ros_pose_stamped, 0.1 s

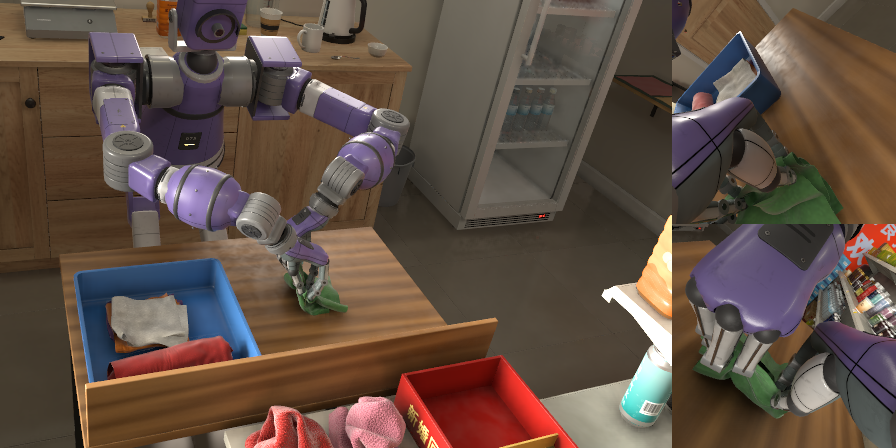R 599 118 59, 9 9 -99, 1 100 9, 0, tips 15 36 125, 19 51 126, 4 50 126, -13 47 122. L 513 121 60, 12 9 -99, 1 100 10, 0, tips 14 -37 125, 19 -51 126, 5 -50 126, -13 -49 122. Base. Camera 1634 -404 927, -75 41 -52, 39 91 16
right_pose: {position: {x: 0.5986, y: 0.1184, z: 0.0590}, orientation: {x: 0.007, y: 0.998, z: 0.046, w: 0.045}}
right_gripper: {position: 0.0000}
right_thumb: {thumb_x: 0.0147, thumb_y: 0.0360, thumb_z: 0.1253}
right_index: {index_x: 0.0188, index_y: 0.0513, index_z: 0.1257}
right_middle: {middle_x: 0.0040, middle_y: 0.0500, middle_z: 0.1265}
right_ring: {ring_x: -0.0128, ring_y: 0.0465, ring_z: 0.1219}
left_pose: {position: {x: 0.5134, y: 0.1213, z: 0.0597}, orientation: {x: 0.010, y: 0.997, z: 0.048, w: 0.062}}
left_gripper: {position: 0.0000}
left_thumb: {thumb_x: 0.0135, thumb_y: -0.0370, thumb_z: 0.1250}
left_index: {index_x: 0.0189, index_y: -0.0509, index_z: 0.1257}
left_middle: {middle_x: 0.0045, middle_y: -0.0499, middle_z: 0.1260}
left_ring: {ring_x: -0.0127, ring_y: -0.0486, ring_z: 0.1221}
base: {forward: 0.0000, left: 0.0000, turn_left: 0.000}

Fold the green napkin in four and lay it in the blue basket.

right_pose: {position: {x: 0.5990, y: 0.1086, z: 0.0481}, orientation: {x: 0.008, y: 0.997, z: 0.058, w: 0.045}}
right_thumb: {thumb_x: 0.0178, thumb_y: 0.0619, thumb_z: 0.1154}
right_index: {index_x: 0.0196, index_y: 0.0345, index_z: 0.1183}
right_middle: {middle_x: 0.0047, middle_y: 0.0418, middle_z: 0.1221}
left_pose: {position: {x: 0.5129, y: 0.1123, z: 0.0489}, orientation: {x: 0.010, y: 0.996, z: 0.059, w: 0.062}}
left_thumb: {thumb_x: 0.0175, thumb_y: -0.0608, thumb_z: 0.1155}
left_index: {index_x: 0.0194, index_y: -0.0362, index_z: 0.1196}
left_middle: {middle_x: 0.0044, middle_y: -0.0432, middle_z: 0.1227}
left_ring: {ring_x: -0.0126, ring_y: -0.0471, ring_z: 0.1214}
base: {forward: 0.0000, left: 0.0001, turn_left: 0.000}
